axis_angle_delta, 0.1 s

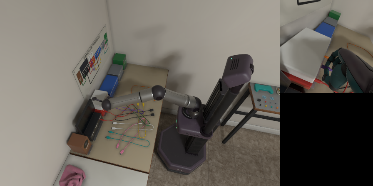R 730 105 96, 32 -1 -95, -2 -100 0, 0, tips 16 37 106, 19 56 109, 7 45 63, -10 43 56, -22 41 51. Base. Camera 287 805 1220, 14 -61 -78, -97 -23 0

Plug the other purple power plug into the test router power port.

position: 0.8 -0.2 0.1; rotation: -0.07 0.05 -1.00 0.9; gripper: 0.0; thumb: 0.7 2.8 -2.2; index: 0.7 -2.9 -2.7; middle: 0.0 0.0 0.0; ring: 0.0 0.0 0.0; little: 0.0 0.0 0.0
